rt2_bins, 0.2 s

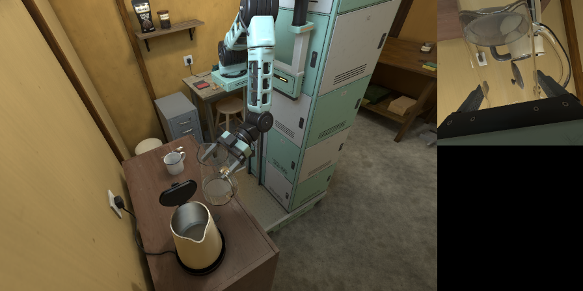R 592 354 268, 92 17 -34, -18 98 0, 102. Camera 758 796 777, -30 -69 -66, -87 48 -10

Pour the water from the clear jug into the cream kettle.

0 119 165 128 128 128 140 41
